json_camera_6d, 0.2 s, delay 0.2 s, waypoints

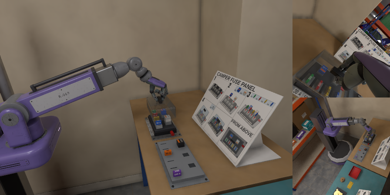R 69 6 980, 10 93 36, 98 -15 12, 11, tips 15 34 122, 23 61 122, 6 61 123, -8 28 65, -17 31 56. Base. Camera 530, -9 -93 -36
{"arm": {"position": [0.069, 0.006, 0.980], "rotation": [-0.163, -0.343, 0.925, 0.982, -0.151, 0.117], "gripper": 0.011, "thumb": [0.015, 0.034, 0.122], "index": [0.023, 0.061, 0.122], "middle": [0.006, 0.061, 0.123], "ring": [-0.008, 0.028, 0.065], "little": [-0.017, 0.031, 0.056]}, "base": [0.000, 0.000, 0.000]}

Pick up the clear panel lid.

{"arm": {"position": [0.070, 0.038, 0.992], "rotation": [-0.163, -0.343, 0.925, 0.982, -0.151, 0.117], "gripper": 0.000, "thumb": [0.017, 0.049, 0.116], "index": [0.022, 0.054, 0.122], "middle": [0.006, 0.053, 0.119], "ring": [-0.008, 0.028, 0.065], "little": [-0.016, 0.031, 0.057]}, "base": [-0.001, 0.000, 0.000]}
